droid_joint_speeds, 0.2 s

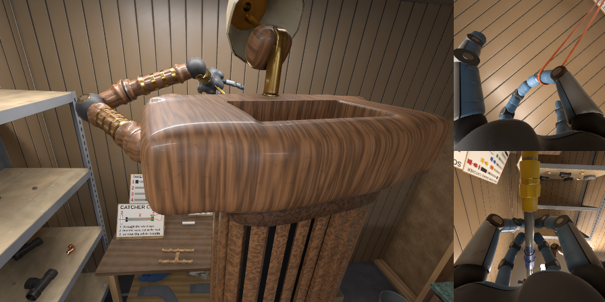R joints 89 11 -73 106 89 -90 -118, 597 -165 468, 28 94 -20, -67 33 66, 29, tips 0 -24 178, 25 0 178, 0 24 178, -24 0 178. L joints 39 96 -58 130 61 -69 68, 636 -62 989, 70 -60 -37, -40 10 -91, 0, tips 0 7 163, 115 0 177, 0 -8 163, -116 0 177. Torso joints 741. Base. Camera -453 298 1127, 86 -33 -39, -33 -94 5

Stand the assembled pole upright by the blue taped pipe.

[0.00, 0.01, 0.01, 0.00, 0.01, -0.01, 0.00, 0.93, 0.000, 0.000, 0.000, 0.000, 0.000, 0.000, 0.000, 0.000, 0.000, 0.000, 0.000, 0.000, 0.00, 0.01, 0.01, -0.03, 0.02, 0.01, -0.02, 1.00, 0.000, 0.000, 0.000, 0.000, 0.000, 0.000, 0.000, 0.000, 0.000, 0.000, 0.000, 0.000, -0.001, 0.000, 0.000, 0.00]
